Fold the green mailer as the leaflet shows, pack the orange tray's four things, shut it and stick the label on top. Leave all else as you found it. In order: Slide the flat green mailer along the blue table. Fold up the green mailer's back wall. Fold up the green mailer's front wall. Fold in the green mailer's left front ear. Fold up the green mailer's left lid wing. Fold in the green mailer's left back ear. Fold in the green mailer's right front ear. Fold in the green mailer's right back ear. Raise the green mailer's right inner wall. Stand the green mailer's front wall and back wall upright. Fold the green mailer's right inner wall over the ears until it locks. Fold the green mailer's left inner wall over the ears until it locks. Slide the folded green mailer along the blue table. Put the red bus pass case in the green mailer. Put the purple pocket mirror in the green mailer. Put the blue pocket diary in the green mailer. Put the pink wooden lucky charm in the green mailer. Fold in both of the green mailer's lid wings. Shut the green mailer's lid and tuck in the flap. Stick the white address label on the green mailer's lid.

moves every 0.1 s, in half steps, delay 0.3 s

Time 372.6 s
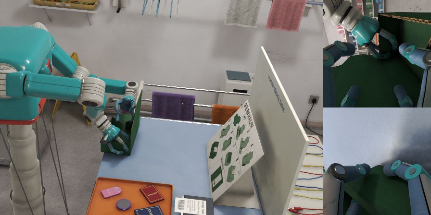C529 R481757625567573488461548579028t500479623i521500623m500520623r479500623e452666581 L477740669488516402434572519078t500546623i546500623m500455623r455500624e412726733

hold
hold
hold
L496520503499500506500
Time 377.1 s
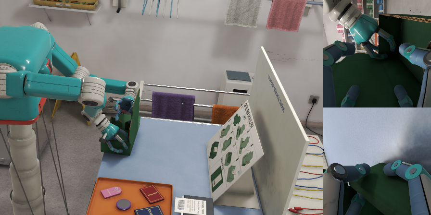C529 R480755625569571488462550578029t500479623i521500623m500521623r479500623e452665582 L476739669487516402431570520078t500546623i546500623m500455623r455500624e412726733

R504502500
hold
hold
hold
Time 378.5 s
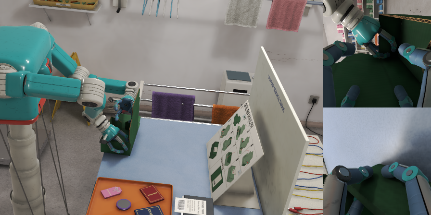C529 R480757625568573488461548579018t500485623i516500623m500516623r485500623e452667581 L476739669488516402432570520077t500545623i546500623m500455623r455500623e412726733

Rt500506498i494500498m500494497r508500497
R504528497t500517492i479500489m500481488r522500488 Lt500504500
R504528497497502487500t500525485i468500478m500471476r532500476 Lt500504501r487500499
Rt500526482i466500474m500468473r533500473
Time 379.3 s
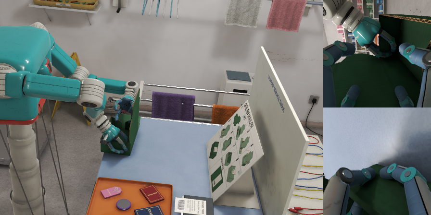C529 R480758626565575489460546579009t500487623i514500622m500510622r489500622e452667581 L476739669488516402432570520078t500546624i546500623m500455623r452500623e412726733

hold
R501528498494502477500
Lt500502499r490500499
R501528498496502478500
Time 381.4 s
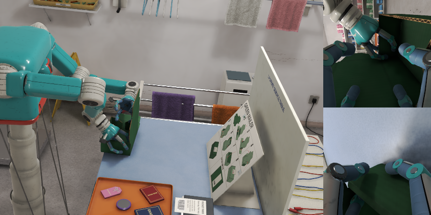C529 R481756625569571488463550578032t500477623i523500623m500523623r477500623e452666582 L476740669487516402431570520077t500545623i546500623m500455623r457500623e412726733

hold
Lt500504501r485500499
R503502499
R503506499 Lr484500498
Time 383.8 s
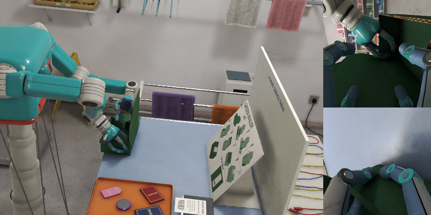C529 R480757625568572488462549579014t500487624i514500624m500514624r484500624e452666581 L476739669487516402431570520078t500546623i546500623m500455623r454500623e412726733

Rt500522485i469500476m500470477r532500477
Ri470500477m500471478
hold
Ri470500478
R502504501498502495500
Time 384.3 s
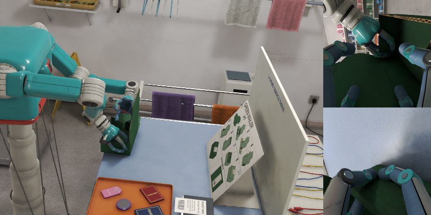C529 R481757625568572489461549578009t500489623i512500623m500512623r487500623e452666581 L476739669487516402431570520078t500546623i546500623m500455623r455500623e412726733

R502506501497502492500 Lr487500499
R500508500498500490500
R500510500499502488500
R500514500498502486500
R500516500497502483500
Rt500516490i476500484m500477485r525500484
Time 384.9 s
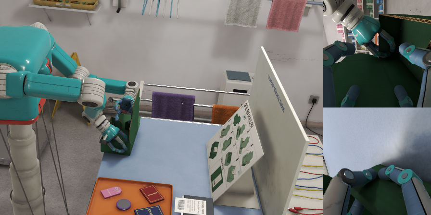C529 R481757625569572489462549578009t500489623i512500623m500512623r487500623e452667582 L476739669488516402431570520078t500546623i546500623m500455623r454500624e412726733

R500518500496502482500t500506497i491500496m500492496r509500496
R500518500496502482500t500499500i501500500m500501500r499500500 Lr488500498
Rt500498500i502500500m500502500r498500500
Rt500497499i503500499m500503499r497500499
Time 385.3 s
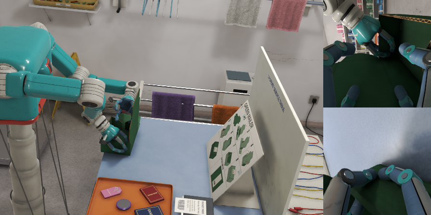C529 R481757625569571489462549578010t500489623i512500623m500512623r487500623e452667582 L476739669488516402431570520078t500546623i546500623m500455623r454500624e412726733

Rt500496499i503500499m500503499r496500499
R500522500t500493499i507500499m500507499r493500499
R500526500t500492500i507500499m500506500r493500499
R501528498t500496501i505500500m500504501r496500500
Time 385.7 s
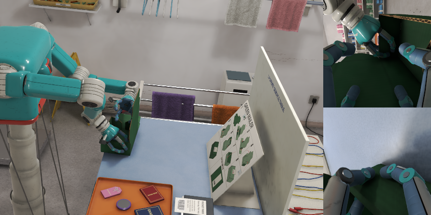C529 R481756625570570489463550578016t500486623i515500623m500515623r484500623e452667582 L476739669488516402431570520078t500546623i546500623m500455623r454500624e412726733

R499530497i501500501r499500501
hold
R501524498496504489500 Lr489500498
R501518498496504489500r501500500
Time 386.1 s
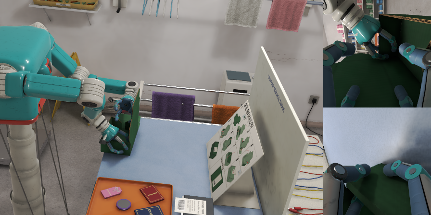C529 R481757626570570489462550578029t500479623i522500623m500521623r478500622e452667582 L476739669488516402432570520078t500546623i546500623m500455623r454500623e412726733

R503508499496504491500
R503500499498502495500
R503496499498502495500
R502492501497502496500
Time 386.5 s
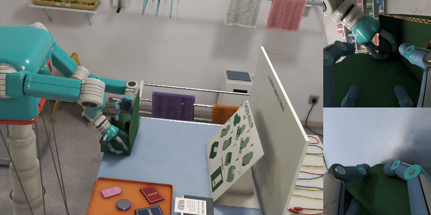C529 R480757625569572489462549578028t500479623i521500624m500521623r479500623e452667581 L476739669487516402432570520078t500546623i546500623m500455623r455500623e412726733

R504494502 Lr487500498
hold
R502500501501500498500
Lr486500498
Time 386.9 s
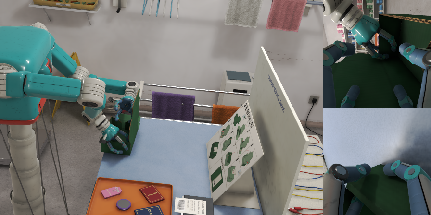C529 R480756625568572488462549578028t500479623i521500624m500521623r479500623e452666582 L476739669487516402431570520078t500546623i546500623m500455623r455500623e412726733

Lt500497500i496500500m500504500r497500500
L495516502t500495500i495500500m500505500r503500500
L492508503i495500500m500505500r504500500
L487496503499500506500t500496500i494500500m500506500r506500500
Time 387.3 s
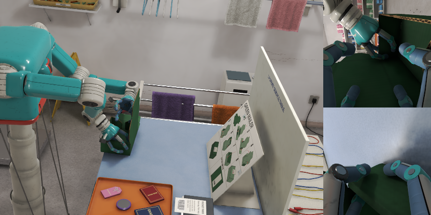C529 R481756625569571488463549578028t500479623i521500624m500521623r479500623e452666582 L476739669488516402431570520078t500546623i546500623m500455623r456500623e412726733

L485482503499502502500t500487497i481500496m500519496r518500496
L489476508502506487500t500478494i469500490m500531490r530500490
L492478512506510474500t500501500i503500500m500497500r496500500
L494486517510514462500i513500503m500487503r486500503
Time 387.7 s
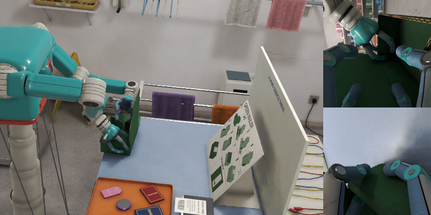C529 R481756625569572488462549578028t500479623i521500624m500521623r479500623e452666582 L475739669487516402430569521066t500540623i540500623m500460623r462500623e410727735

R498498499 L495496513507512472500i519500505
hold
hold
R496496500 L499486502504504488500
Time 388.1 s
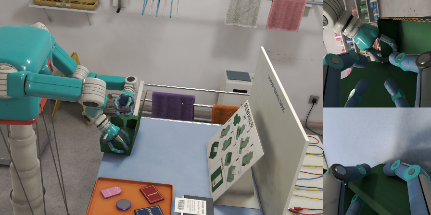C529 R481756625569572488463549578028t500479623i521500624m500521623r479500623e452666582 L474736672484524404448580529057t500536622i534500622m500466622r467500622e411725738

R492494498 L499476506507508477500
L497480514512514463500
L494492521515520454500
L493498523515522447500
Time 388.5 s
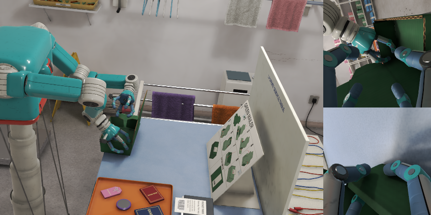C529 R481756625569572488463549578028t500479623i521500624m500521623r479500623e452666581 L473735673483528405455583533065t500539623i539500623m500461623r461500623e412724739

L495500524516522446500
L493500523516522446500
L493498523515522447500
L492498525514522446500
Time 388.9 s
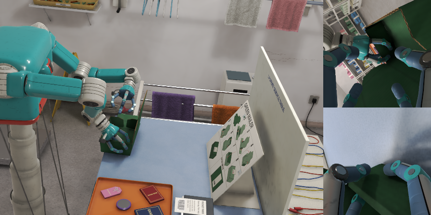C529 R480755625569571488463549578028t500479623i521500624m500521623r479500623e452666581 L473734677483544412490588546065t500539623i539500623m500460623r460500623e413722744

L492498525514522446500
L493500523515520449500
L493500523515520447500
L491500522515522447500
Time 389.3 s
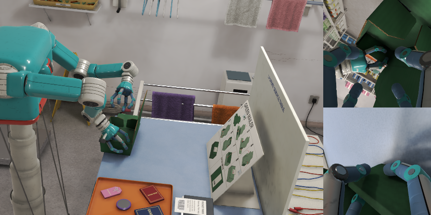C529 R480755625569571488463549578028t500479623i521500624m500521623r479500623e452666581 L472735683490559420533578553065t500539623i539500623m500460623r460500623e410721750

L491498522515522447500
L492500525514522446500
L493500523514522446500
L491500522515520449500
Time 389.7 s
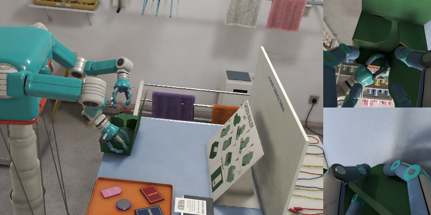C529 R480755625569571488463549578028t500479623i521500624m500521623r479500623e452666581 L471735688504569428567552553065t500539623i539500623m500460623r460500623e405721756

L492500521515518454500
L495500515509514464500
L495500509505510476500
L497498505504504488500
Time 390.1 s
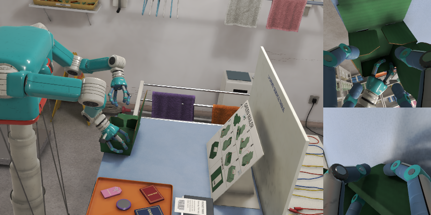C529 R480755625569571488463549578028t500479623i521500624m500521623r479500623e452666581 L470736693521572434588516545065t500539623i539500623m500460623r460500623e398721762

hold
hold
hold
hold
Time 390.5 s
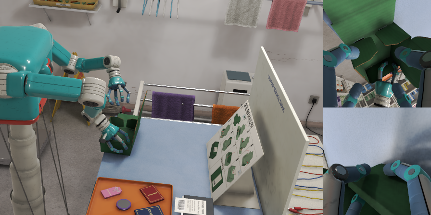C529 R480755625569571488463549578028t500479623i521500624m500521623r479500623e452666581 L469736695528571435592500540065t500539623i539500623m500460623r460500623e395722764

hold
R496496500
hold
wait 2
Rt500492500i508500500m500508500r492500500
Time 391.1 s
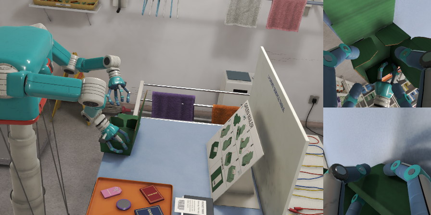C529 R480755625569571488463549578028t500479623i521500624m500521623r479500623e452666581 L469736695528571435592500540065t500539623i539500623m500460623r460500623e395722764

Rt500484500i516500500m500516500r484500500
Rt500478500i522500500m500522500r478500500
hold
hold
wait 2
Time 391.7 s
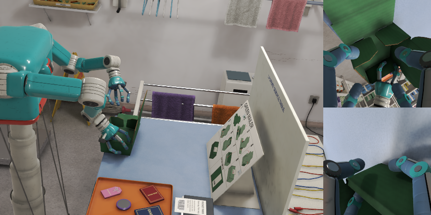C529 R480755625569571488463549578061t500462624i536500624m500536624r464500624e452666581 L469736695528571435592500540065t500539623i539500623m500460623r460500623e395722764

hold
R496494500
R490488502
R483478503
R473470504
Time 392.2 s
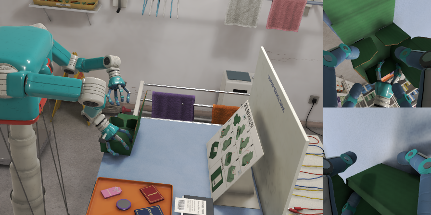C529 R480755625569571488463549578074t500456623i543500624m500544623r457500623e452666581 L469736695528571435592500540065t500539623i539500623m500460623r460500623e395722764

R466462505
R463458506500500504500
R468456506502498514500
R472456506504496527500
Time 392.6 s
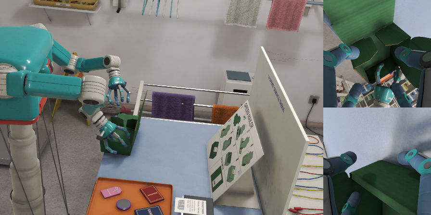C529 R475751626569572488462549578074t500456623i543500624m500544623r457500623e452662581 L469736695528571435592500540065t500539623i539500623m500460623r460500623e395722764

R482464513506494537500
R494476526506494546500
R507488539508496551500
R519498550508498551500
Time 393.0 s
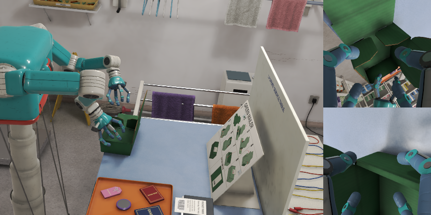C529 R469742627558581491454542578074t500456623i543500624m500544623r457500623e452653576 L469736695528571435592500540065t500539623i539500623m500460623r460500623e395722764

R526510556508500551500
R524518555507500548500
R519528543505498538500 L497500501501502498500
R512544529503498524500 L495500502505504494500
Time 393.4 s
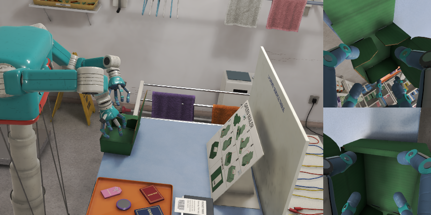C529 R471741637526597496441519579074t500456623i543500624m500544623r457500623e452654577 L469736695528571435592500540065t500539623i539500623m500460623r460500623e395722764

R508558515503500513500e498552526 L489504504513508488500
R504564506e496546521 L482508504520514483500
R503556504e495540518 L478512507524518479500
R500546500 L478514509526520475500e480496512
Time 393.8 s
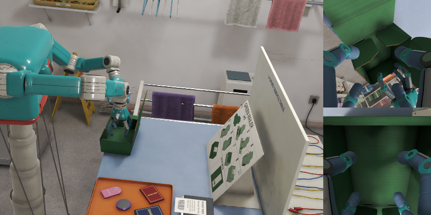C529 R474749645501600500438501579074t500456623i543500624m500544623r457500623e452666584 L469737695529572437592496538065t500539623i539500623m500460623r460500623e395721765

R500532500 L478514509527520473500
R498522499 L476516508530520472500
R498514499 L477514511530520472500
R495514497500498500500 L477516511529520474500
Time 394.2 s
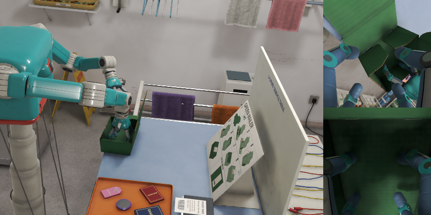C529 R475761646500600500439500579074t500456623i543500624m500544623r457500623e451673587 L465740697534577446594475523065t500539623i539500623m500460623r460500623e391720768

R491516495498496499500 L479516510529520474500
R488516492498494499500 L478516507529520474500
R485516490498492499500 L478516509529520474500
R482516486498490499500 L478516509529520474500e475502510
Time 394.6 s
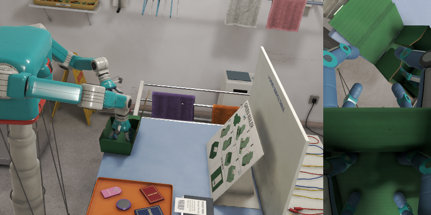C529 R475762646500600501438499578074t500456623i544500623m500544623r456500623e451674587 L460744700543580458589453501065t500539623i539500623m500460623r460500623e387719772

R482516486498490499500i504500501 L478514507525518477500e474504507
R483516485498492499500 L484512505522516480500
R485514486498492499500i509500501r503500500 L488508505516512486500
R488514487i510500502 L493504501508506493500
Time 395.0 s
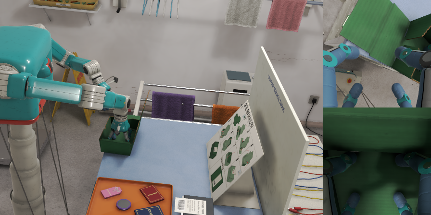C529 R473762645500600501434499575073t500456623i538500622m500543623r454500623e451673585 L456748702553579468577440478065t500539623i539500623m500460623r460500623e382719774

R491514491i511500502m500502501r503500500 L498500499504502497500
Ri512500502
Ri513500502
R495516493498498499500i514500501r502500500
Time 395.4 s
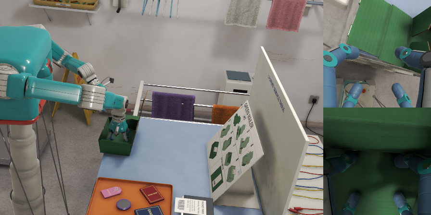C529 R472762644500600501431499573073t500456623i538500622m500543623r455500623e451673584 L454750703558577472569436466065t500539623i539500623m500460623r460500623e380718775

R495516493i514500501 L500498500
Ri515500501m500502501r501500500
Ri516500501
hold
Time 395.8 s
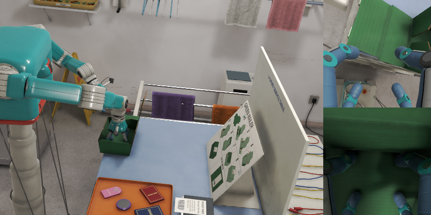C529 R471762644500600501431499572073t500456623i539500622m500543623r457500623e451673584 L454749703558577472569436466065t500539623i539500623m500460623r460500623e380718775

Ri517500501m500503501
Ri518500501
Ri519500501r500500501
Ri520500501
L503498499
Ri521500500m500503501r499500500
Ri521500500 Le517476515
Ri521500500 Le534450531
Ri521500500m500503501r498500500 Le544436533
L500498500e544438529
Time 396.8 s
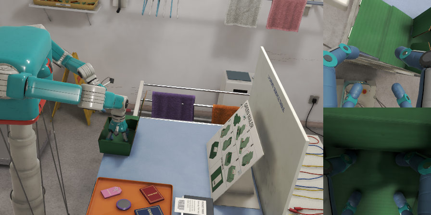C529 R471762644500600501431499572074t500456623i542500623m500543623r458500623e451673584 L454750703558577472569436466065t500539623i539500623m500460623r460500623e382717776

Le542438523
Ri520500499 L499498502e541440516
Ri520500499m500504501 Le541440512
Le541444507
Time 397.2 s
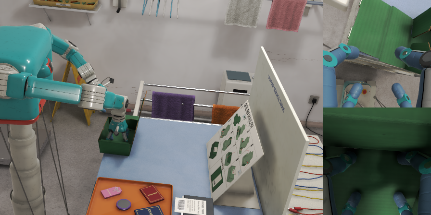C529 R472762644499600501431499572074t500456623i543500623m500543623r457500623e451673584 L454750703558577472569436466065t500539623i539500623m500460623r460500623e391703782

Le541446503
Ri516500499 L500496500e540444500
Rm500504500 Le537446498
Ri515500499 Le539450490
